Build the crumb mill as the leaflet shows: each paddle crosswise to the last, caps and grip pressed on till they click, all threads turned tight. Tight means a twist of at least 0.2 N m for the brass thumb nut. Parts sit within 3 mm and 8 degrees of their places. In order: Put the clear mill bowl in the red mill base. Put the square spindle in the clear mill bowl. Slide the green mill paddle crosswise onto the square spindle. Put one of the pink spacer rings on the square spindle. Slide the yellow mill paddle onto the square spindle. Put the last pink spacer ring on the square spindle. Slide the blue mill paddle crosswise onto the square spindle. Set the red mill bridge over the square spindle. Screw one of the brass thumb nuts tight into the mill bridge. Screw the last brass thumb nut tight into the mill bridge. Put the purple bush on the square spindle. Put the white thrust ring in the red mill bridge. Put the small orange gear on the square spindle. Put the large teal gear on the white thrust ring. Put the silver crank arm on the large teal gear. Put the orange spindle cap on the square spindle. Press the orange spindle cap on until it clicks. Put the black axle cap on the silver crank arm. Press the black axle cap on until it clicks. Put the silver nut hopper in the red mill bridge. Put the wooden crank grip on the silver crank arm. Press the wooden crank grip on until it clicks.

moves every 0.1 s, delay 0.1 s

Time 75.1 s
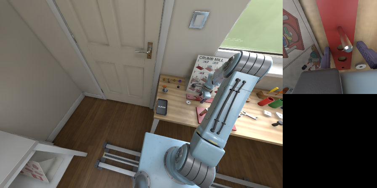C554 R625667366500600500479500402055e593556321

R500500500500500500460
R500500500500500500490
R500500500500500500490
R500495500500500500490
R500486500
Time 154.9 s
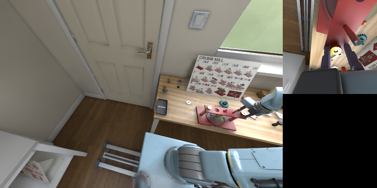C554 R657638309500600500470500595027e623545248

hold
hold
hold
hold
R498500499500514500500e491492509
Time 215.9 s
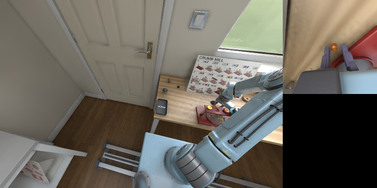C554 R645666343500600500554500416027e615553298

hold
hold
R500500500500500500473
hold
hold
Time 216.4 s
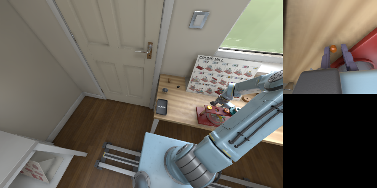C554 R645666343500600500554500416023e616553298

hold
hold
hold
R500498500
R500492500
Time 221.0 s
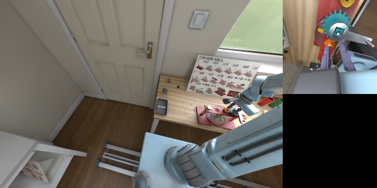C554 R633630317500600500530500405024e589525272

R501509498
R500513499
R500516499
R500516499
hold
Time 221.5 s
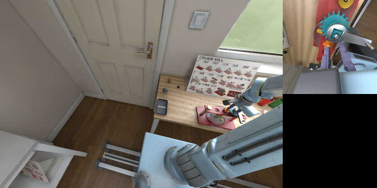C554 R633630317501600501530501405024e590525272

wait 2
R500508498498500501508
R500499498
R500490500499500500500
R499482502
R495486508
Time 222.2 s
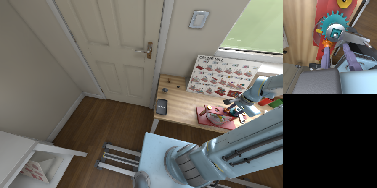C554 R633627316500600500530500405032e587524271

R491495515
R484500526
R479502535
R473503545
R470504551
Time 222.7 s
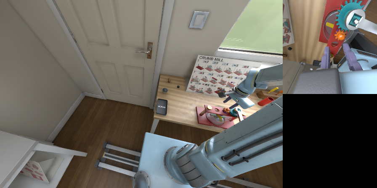C554 R625625329500600500530500405032e586525278

R469505553
R468508553e503513531
R469513552
R470518551
R471523548
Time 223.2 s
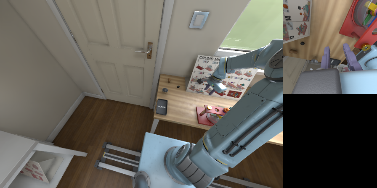C554 R608630358500600499531499405032e586533296

R471527548
R473530546
R473531545
R475530543
R476528541501500500500
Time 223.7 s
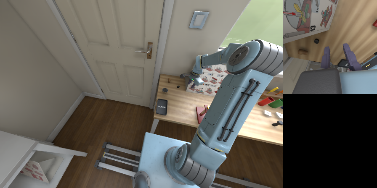C554 R593645383500600499531499405032e583549319

R482523532
R487520523
R493517513
R496514506
R499508502
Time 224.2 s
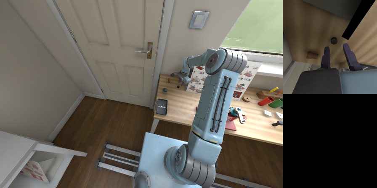C554 R585657396500600500531500405032e580559329

hold
hold
hold
R500501500
hold
hold
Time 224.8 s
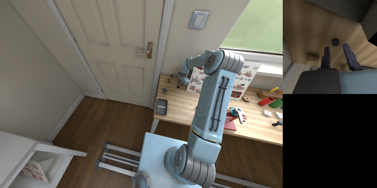C554 R585658396500600500530500405032e580560330

hold
R499505498
R497511497
R497516497
R498517498
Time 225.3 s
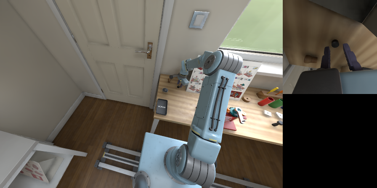C554 R584662395500600500531500405032e580561331

R500514498e505507503
R500509498
hold
hold
R501500500
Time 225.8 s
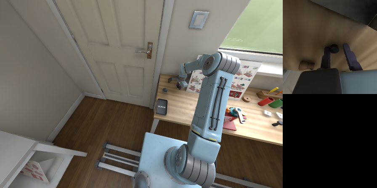C554 R584667394500600500530500405032e581563332

hold
R500500500
hold
R500500500500500500468
hold
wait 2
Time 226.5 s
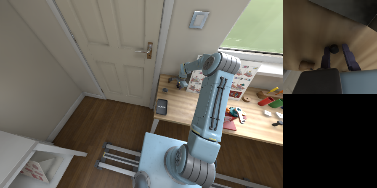C554 R584667394500600500530500405021e581563332

hold
hold
R500496499
R499490498
R498486493
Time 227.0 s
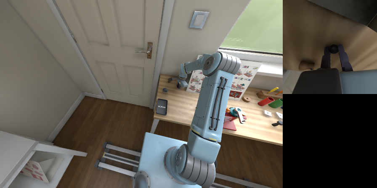C554 R584666394500600500530500405019e581562331

R496486485
R498484477
R503482472
R511481469
R521481469
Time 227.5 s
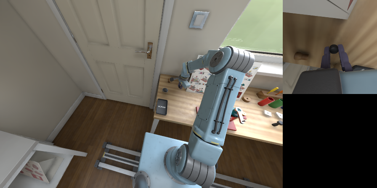C554 R584657384500600500530500405019e581550321

R530480467
R536478462
R539476458
R539475458
R539475459e513481461
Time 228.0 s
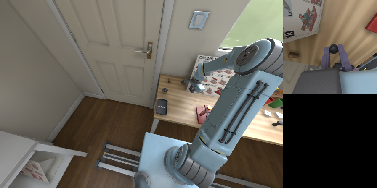C554 R602645364500600500530500405019e588537302

R540475458
R540475459
R538475460
R539475459
R539476458
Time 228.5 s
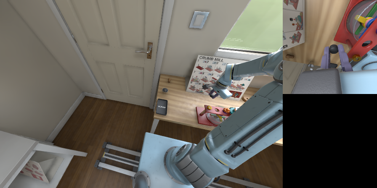C554 R623631341500600500530500405019e592529283

R538476459
R535478463
R530481469
R523487476
R515496485
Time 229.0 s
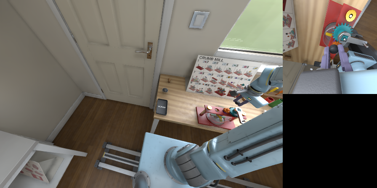C554 R642619322500600500530501405019e592526272

R509505492
R504508496
R501505499
hold
hold
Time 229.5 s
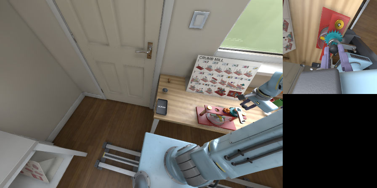C554 R645621318500600500530500405019e594527271

R500500500
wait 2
R496502499
R492505497
R493508498
R496510499
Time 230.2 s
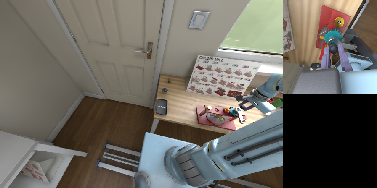C554 R643623317500600500530500405019e593526271

R499510500
R500508500e506503500
R500505500e504502499
R500504500500500500500e503501500
Re502501500
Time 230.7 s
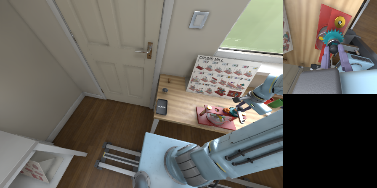C554 R643626317501600500530500405019e594527271

hold
R499503500500500500510
R499500500500500500509
hold
hold
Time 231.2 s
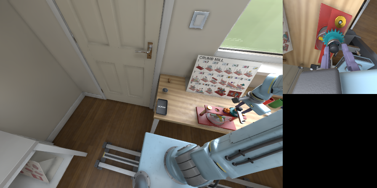C554 R643626317500600500530500405029e594527271

R500499500
R500495501
R500491502
R501490499
R502492495
R503497491
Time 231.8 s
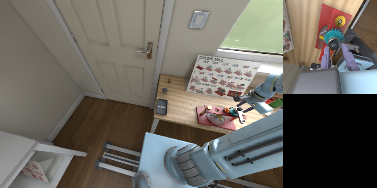C554 R643623317500600500530500405029e593526270

R504502490
R503507493
R501510498
R500513499
R500516499
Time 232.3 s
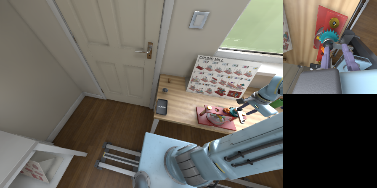C554 R644623314501600501531500405029e593526269

R500517499
hold
hold
R500507499499500502532
R500498499
R499489499499500500500
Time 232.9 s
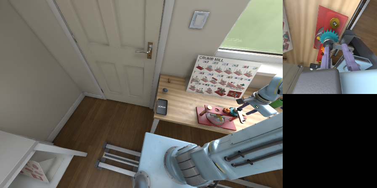C554 R644623314500600501531501405035e593526269

R496483502
R490489507499498500500
R483500512500497500500
R472508520500496500500
R462512527500494500500
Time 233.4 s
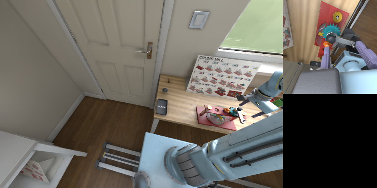C554 R638620318500600500533500406061e588524270

R454515533500493500500
R449516536500493500500
R448516536500492500500e495503518
R448516537500492500500
R448517537500492500500
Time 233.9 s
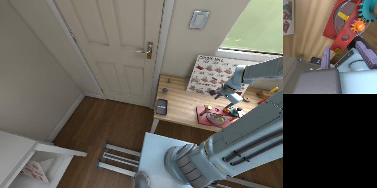C554 R612628336500600500546500411061e584525280

R448516536500492500500
R447517537500492501500
R449516536501492501500
R449516536501492500500
R448516537500492500500
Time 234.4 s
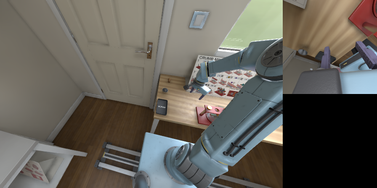C554 R584637356500600500559500419061e579531297

R448517536500493500500e488518536
R449516536500493500500
R450515534500492500500
R454515532501493500500
R463513526501494501500
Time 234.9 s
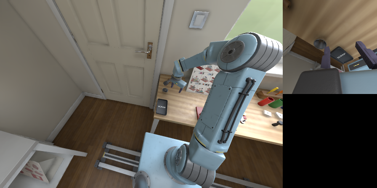C554 R556645375500600499570499428061e569542317

R474511518500496501500
R485512511500497500500
R493513506
R498509502
hold
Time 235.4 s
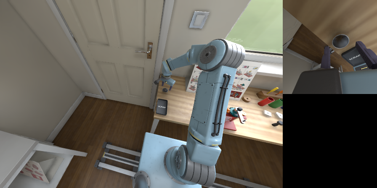C554 R546652382500600500574499432061e565548324

hold
hold
hold
R500505497
R499510495
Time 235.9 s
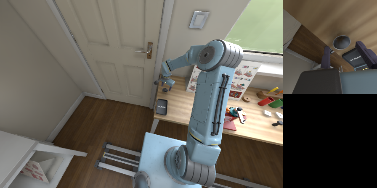C554 R546653382500600500574500432061e565548324

R498515496
R499517497
R501515498
R502508498
R501504499
